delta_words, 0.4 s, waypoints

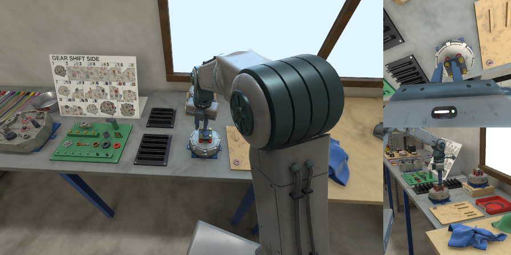R 39 500 480, 0 100 1, 95 1 -31, 21. Base. Head 21 46. Camera 617, 0 72 69, 100 0 0

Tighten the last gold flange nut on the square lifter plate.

R right 1 up 1 away 1 ccw 56 B500500500 E499500
